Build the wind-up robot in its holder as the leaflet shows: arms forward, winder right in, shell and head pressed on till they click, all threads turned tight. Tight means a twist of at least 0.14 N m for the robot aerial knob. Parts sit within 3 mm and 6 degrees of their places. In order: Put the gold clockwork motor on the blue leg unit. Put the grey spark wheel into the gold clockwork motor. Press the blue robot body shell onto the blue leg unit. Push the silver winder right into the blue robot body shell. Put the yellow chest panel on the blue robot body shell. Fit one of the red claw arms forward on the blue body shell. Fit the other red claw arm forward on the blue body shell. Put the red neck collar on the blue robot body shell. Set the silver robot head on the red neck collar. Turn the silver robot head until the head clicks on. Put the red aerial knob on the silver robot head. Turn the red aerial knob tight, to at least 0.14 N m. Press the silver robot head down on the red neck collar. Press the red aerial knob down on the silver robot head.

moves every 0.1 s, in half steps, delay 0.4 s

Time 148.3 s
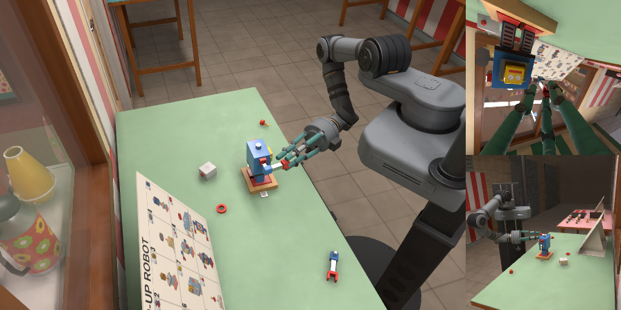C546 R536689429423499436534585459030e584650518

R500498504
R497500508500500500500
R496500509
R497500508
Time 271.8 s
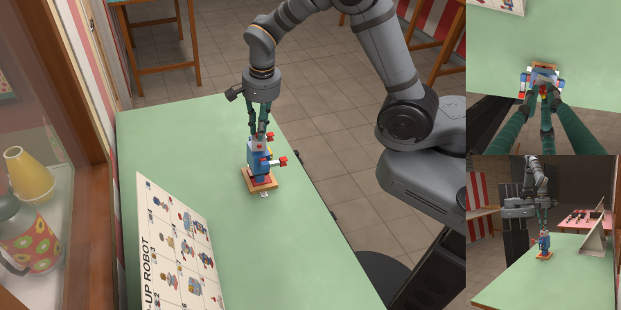C546 R516669439500600500410500543020e556560415

hold
R498504501
R498508501
R498510501500512500500
R498510501500532500500
R498518501500564500500
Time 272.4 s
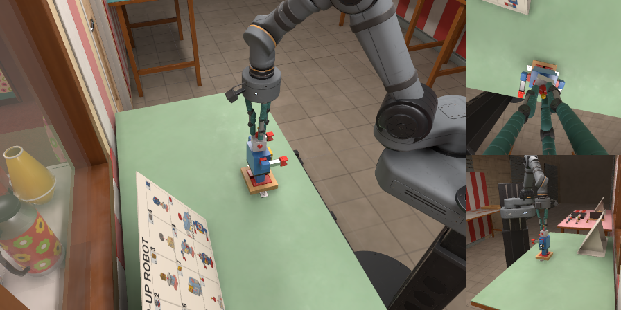C546 R516669439500600500405500531020e556559415

R496530502498594501500
R498534501498578501500
R498534501499536498500
R496522502
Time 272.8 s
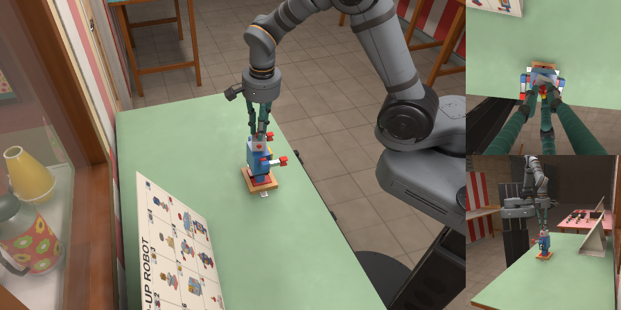C546 R516669439500600501411499546020e556560415

R498508501
R498504501
hold
R498504501
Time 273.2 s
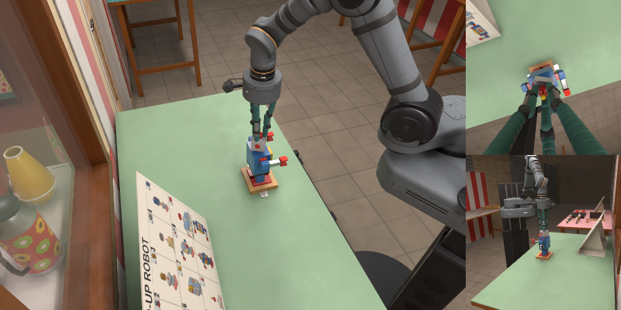C546 R516671439500600501438499579020e556561414

hold
hold
R498504501500488500500
R498504501500468500500
R498504501500456500500
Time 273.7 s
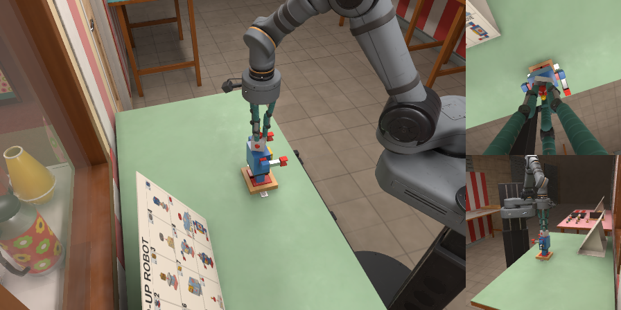C546 R516670439500600501439500579020e556561414

R498504501498452501500
R498504501498452501500
R498504501500452500500
R498504501500466500500
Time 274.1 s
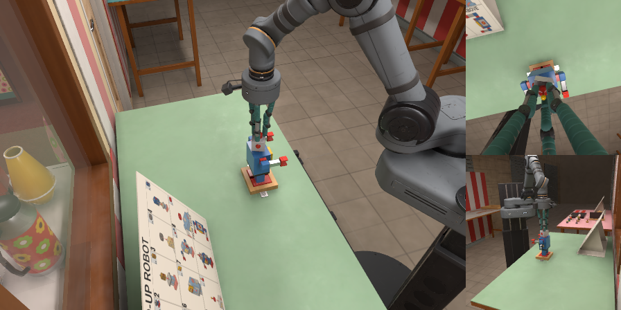C546 R516670439500600501425500566020e556560415

R498502501500486500516
hold
hold
hold
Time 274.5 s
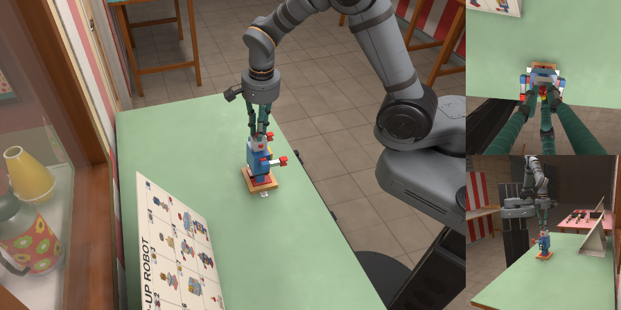C546 R516670439500600500408500539020e556560416

hold
hold
hold
hold
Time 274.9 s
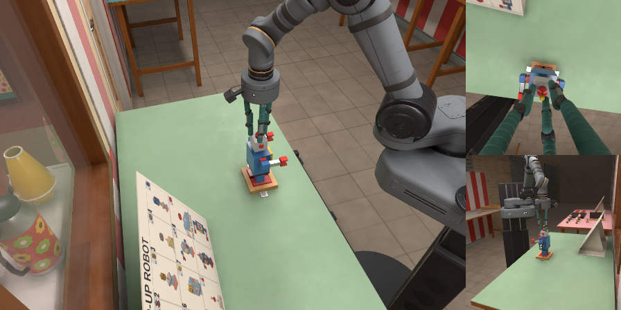C546 R516671439500600500407500538036e555560416

R500496500
R500492500500500500490
R500492500501500502464
hold
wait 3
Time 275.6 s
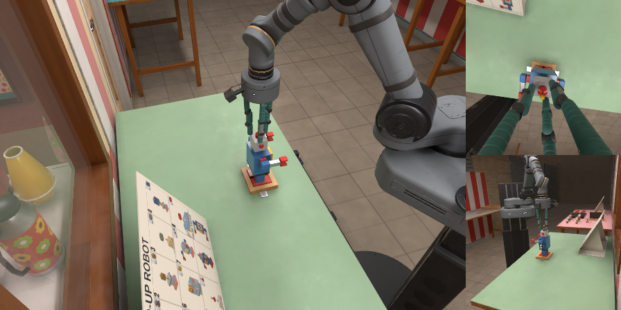C546 R516669439500600500407500538033e556559415

hold
hold
hold
hold
